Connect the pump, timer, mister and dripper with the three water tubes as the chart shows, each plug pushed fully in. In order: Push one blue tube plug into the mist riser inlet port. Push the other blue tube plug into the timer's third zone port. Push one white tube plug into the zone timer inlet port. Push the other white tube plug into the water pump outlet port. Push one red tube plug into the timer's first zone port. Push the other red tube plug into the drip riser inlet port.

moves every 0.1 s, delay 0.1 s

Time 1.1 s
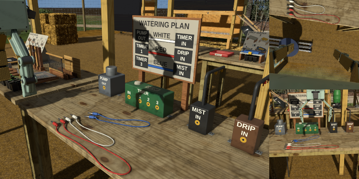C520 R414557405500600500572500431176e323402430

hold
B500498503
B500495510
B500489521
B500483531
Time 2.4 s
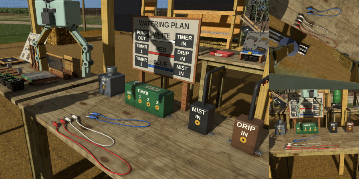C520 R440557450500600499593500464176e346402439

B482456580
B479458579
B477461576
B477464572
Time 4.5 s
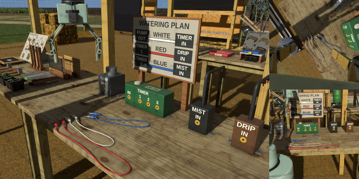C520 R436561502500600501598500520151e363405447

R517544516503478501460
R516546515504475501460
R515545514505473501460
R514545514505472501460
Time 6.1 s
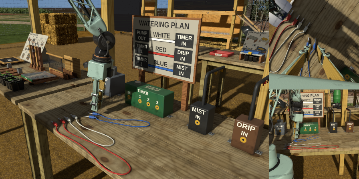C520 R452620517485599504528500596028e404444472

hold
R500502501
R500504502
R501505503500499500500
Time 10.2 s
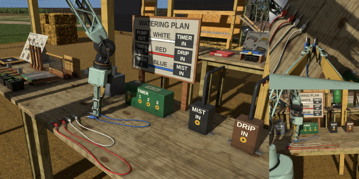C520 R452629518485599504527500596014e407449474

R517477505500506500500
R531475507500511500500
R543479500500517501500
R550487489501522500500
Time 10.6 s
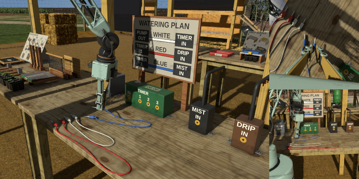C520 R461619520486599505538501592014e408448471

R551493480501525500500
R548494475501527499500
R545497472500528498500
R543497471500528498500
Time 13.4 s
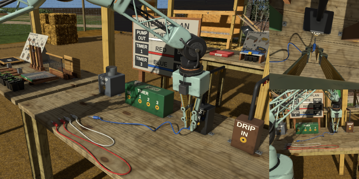C520 R559618465511599511572500431014e446484433

R503500504
R504500504
R504500504
R503501504
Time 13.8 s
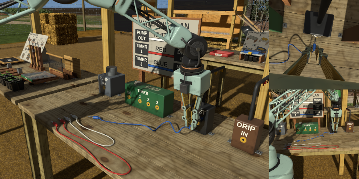C520 R561618467510599511572500431014e447486434

R504501505
R504500505
R504500505
R503500504
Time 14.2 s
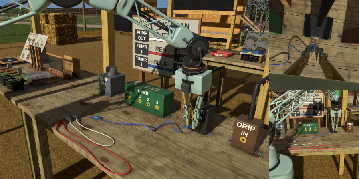C520 R562618468510599510572500431014e448489435

R504500505
R505500505
R505500506
R505500505
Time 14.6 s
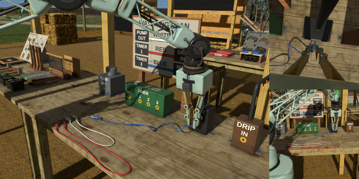C520 R564618470510599510572500431014e449491436

R505500506
R506500507
R507500508
R507500507
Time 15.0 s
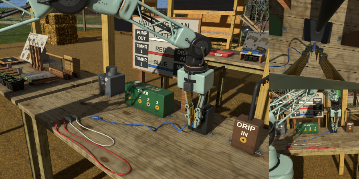C520 R565618471510599510572500431014e449494436

R506500507
R505500506
R505500505
hold
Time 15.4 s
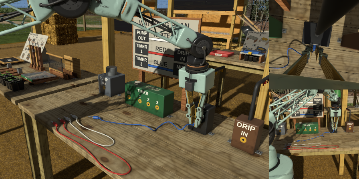C520 R566618472509599510572500431014e450496437

hold
R502500502
R499500500
R499500499
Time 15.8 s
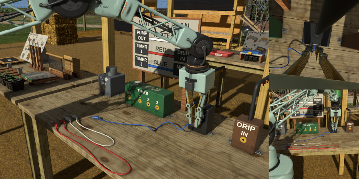C520 R566618472510599510572500431014e449493437

hold
hold
R499500500500500501517
R499500500500500500500
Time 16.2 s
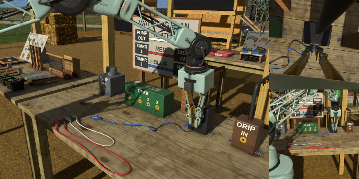C520 R566618472510599511572500431014e449494437

hold
hold
R500500500
hold
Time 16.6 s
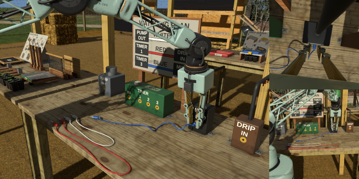C520 R565618472510599511572500431031e449493436

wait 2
R499493499
R495485497
R483476493500497500500
R469474491500493500500
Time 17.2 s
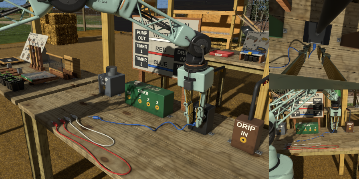C520 R564614471511599511572500431031e446485435

R455478496500486501500
R447485503500480501500
R445494511499476502500
R446496514499474502500
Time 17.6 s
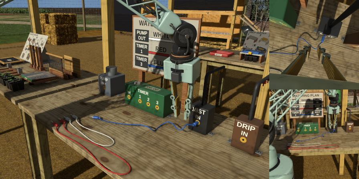C520 R544606470510599514586498449031e435462434

R449499517499473503500
R451501517499471503500
R453502519499470503500
R453503519500470503500
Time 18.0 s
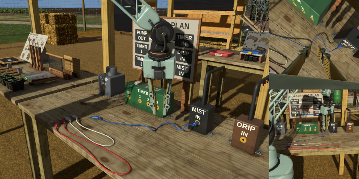C520 R525606476505599515599497483031e428453437

R455503519500470503500
R456505519499470503500
R456506520499470503500
R455506521500470503500
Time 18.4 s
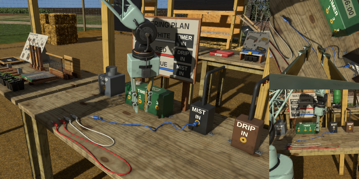C520 R503607485497599514594498533031e420446444

R456506521500471502500
R455507522500471502500
R453508522500471502500
R453509522500472502500
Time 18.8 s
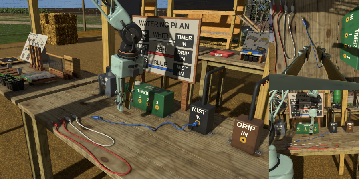C520 R483610494491599511571499570031e413442452

R452511522500475502500
R453513521499478502500
R460513517500482502500
R468512514500487502500
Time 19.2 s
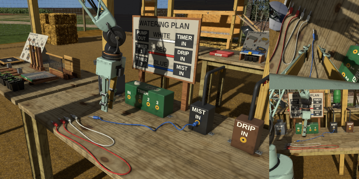C520 R463615503487599506541500591031e407441462

R478509509500492502500
R487507505500496501500
R495503502
hold
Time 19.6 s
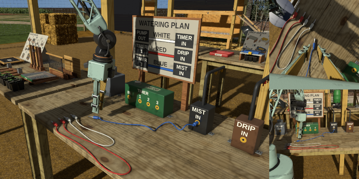C520 R454619507486599504531500595031e405441465

R500500500501500501500
hold
hold
R500505500500499500500
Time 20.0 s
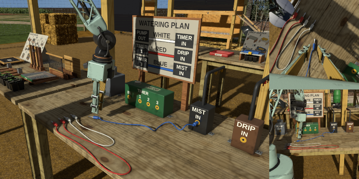C520 R454619507486599505531500595031e405441465

R501510500500498500500
R501515501500497500500
R500517500
R500516500500499500500
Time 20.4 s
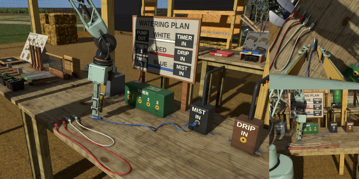C520 R454624507485599504528500596031e408445467

R500513500
R500508500
R500504500
R500502500
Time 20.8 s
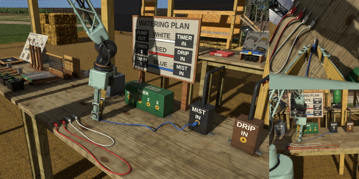C520 R454629507485599504528500596031e410448468

hold
hold
R500499500500500500469
hold
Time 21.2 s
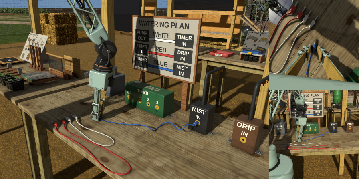C520 R454629507485599504528500596031e410448468

hold
hold
hold
hold
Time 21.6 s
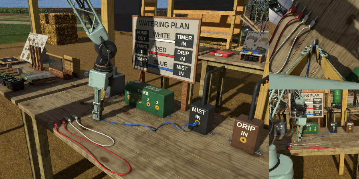C520 R454629507485599504528500596014e410448468

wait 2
R501493501
R504485502500501500500
R511475507500509500500
R520471511500517500500
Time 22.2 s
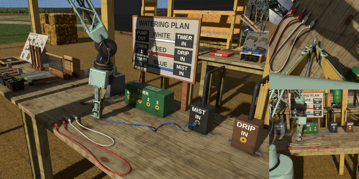C520 R455624508485599505530500595014e408445466

R526473511500524501500
R531478510500529500500
R532485506500531500500
R532488501501531499500
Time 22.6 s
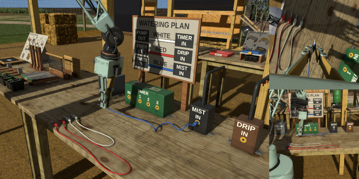C520 R467613512487599509564501577014e409444463

R531492497501531499500
R529494494501531499500
R529497492500531499500
R529498489500531498500
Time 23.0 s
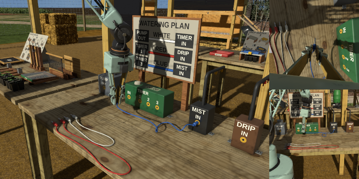C520 R480610511493599514592501539014e412445458

R527500488500531498500
R526501486500531499500
R526502484499531499500
R527504484499530499500
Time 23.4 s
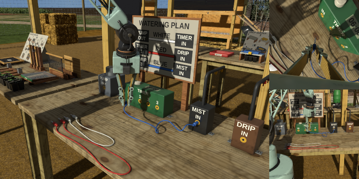C520 R492610505500599516600501493014e415446454

R529507485499530499500
R531510486499530499500
R532513493499528498500
R531515501499525498500
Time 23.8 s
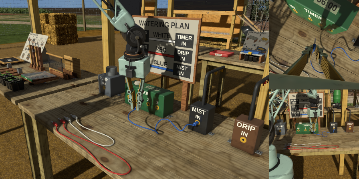C520 R505613499506599513586502449014e421452453

R527514510499518498500
R522509515500510498500
R515504514500504498500
R509503510500501498500
